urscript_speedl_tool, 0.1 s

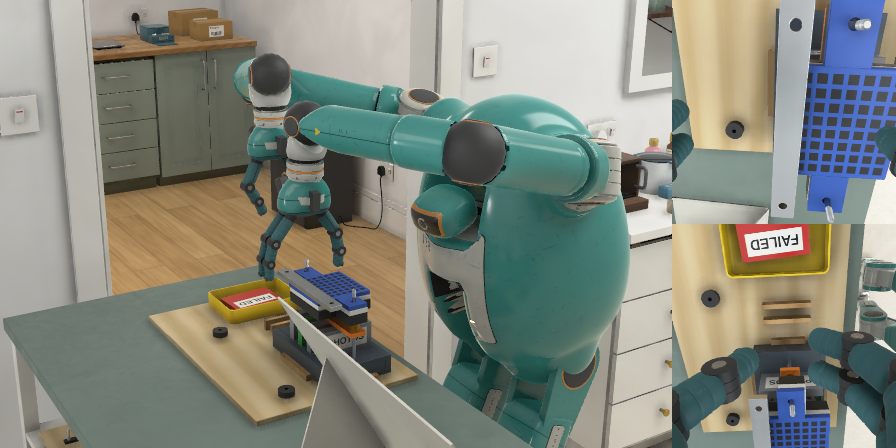R -113 557 1739, 1 100 0, 86 -1 51, 30, tips 0 -24 145, 12 23 146, -12 23 146. L -58 605 1569, -4 100 -1, 87 4 50, 116, tips 0 67 146, 12 -66 147, -12 -66 147. Base. Camera 797, 0 32 95, 100 0 0

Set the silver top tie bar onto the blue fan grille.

speedl(in_tool([0.000, 0.000, 0.000, 0.00, 0.00, 0.00]), a=5) # right
rq_move(194) # right
set_thumb([0.000, 0.000, 0.000]) # right
set_index([0.000, 0.000, 0.000]) # right
set_middle([0.000, 0.000, 0.000]) # right
speedl(in_tool([0.000, 0.000, 0.000, 0.00, 0.00, 0.00]), a=5) # left
rq_move(52) # left
set_thumb([0.000, -0.025, -0.009]) # left
set_index([0.000, 0.058, -0.004]) # left
set_middle([0.000, 0.054, -0.008]) # left
set_base([0.000, 0.000, 0.00])
